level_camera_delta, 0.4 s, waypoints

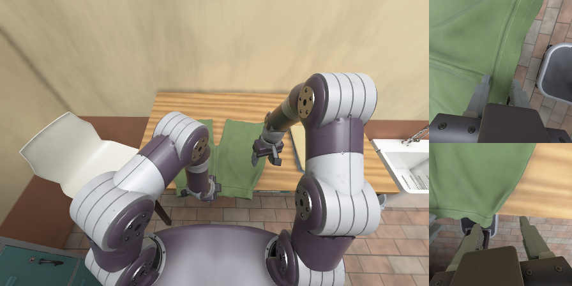R 193 643 396, 0 100 -1, 97 0 25, 62. L 1 765 327, 23 91 35, 3 35 -94, 35. Base. Camera 1608, 0 80 60, 100 0 0

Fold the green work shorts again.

R512495568512529501500 L509468477480491508510
